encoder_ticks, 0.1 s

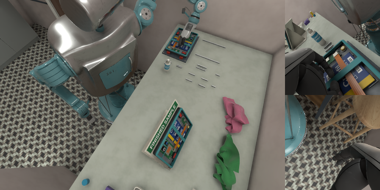R joints -44 15 0 130 -1 -73 2, 92 -304 582, -58 -24 -78, 79 5 -61, 96, tips 15 -12 123, 21 106 124, 4 106 125. L joints 62 126 -79 115 146 -63 -104, 237 468 870, -2 -3 -100, -33 94 -2, 3, tips 18 -34 105, 19 -59 107, 7 -45 63. Torso joints 198. Base. Camera 590 -195 1544, -33 29 -90, 68 74 -2
1547,2217,2048,3527,2034,1215,2075,96,15,-12,123,21,106,124,4,106,125,2756,3477,1145,3358,3708,1327,869,3,18,-34,105,19,-59,107,7,-45,63,198,0,0,2048

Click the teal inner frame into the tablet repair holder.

1547,2217,2047,3530,2033,1213,2076,96,15,-12,123,21,106,124,4,106,125,2739,3473,1143,3358,3714,1337,857,0,20,-50,97,22,-43,99,7,-45,63,197,0,0,2048
